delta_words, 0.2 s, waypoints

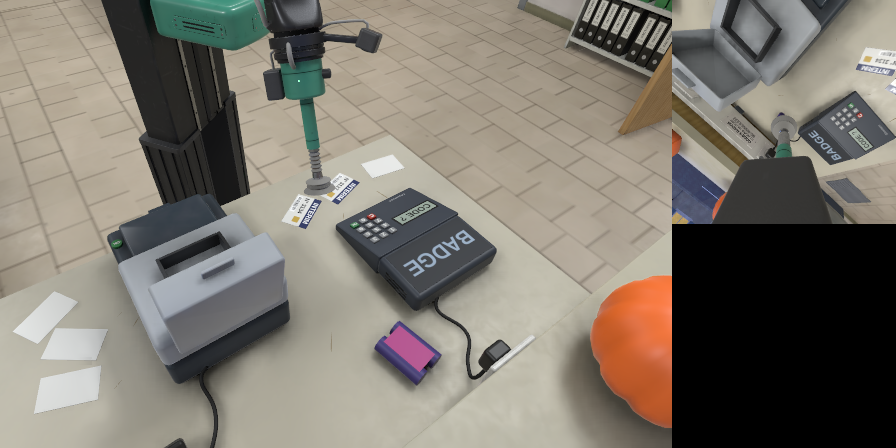R -9 422 449, 15 91 -39, 14 37 92, 40. Camera 659, 2 74 67, 100 -3 0

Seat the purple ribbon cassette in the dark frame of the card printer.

R right 41 down 28 near 24 tipnear 1 ccw 9 tipleft 2
